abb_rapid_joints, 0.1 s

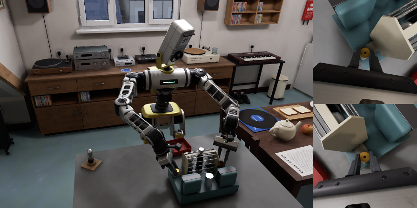R joints 85 21 -89 48 -71 65 -48, 636 -99 78, 17 47 -87, 94 -35 0, 23. L joints 64 27 -52 71 -117 75 -8, 624 137 76, 38 -32 -87, -65 -76 0, 23. Torso joints 411. Base. Camera 1403 -371 856, -86 20 -47, 21 98 1
T_ROB_R: MoveAbsJ [84.7,20.7,-88.7,47.5,-71.3,64.9,-48.4], vmax, fine, tool0;
T_ROB_R: g_MoveTo 23.1;
T_ROB_L: MoveAbsJ [63.7,26.5,-51.5,71.4,-117.4,75.4,-7.9], vmax, fine, tool0;
T_ROB_L: g_MoveTo 23.2;
Set_torso [410.8];
Set_base [0.0,0.0,0.0];

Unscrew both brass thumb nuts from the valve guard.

T_ROB_R: MoveAbsJ [83.8,14.0,-84.7,32.3,-68.8,74.3,-67.9], vmax, fine, tool0;
T_ROB_R: g_MoveTo 0.2;
T_ROB_L: MoveAbsJ [62.7,26.7,-52.7,76.0,-125.0,75.6,8.9], vmax, fine, tool0;
T_ROB_L: g_MoveTo 0.2;
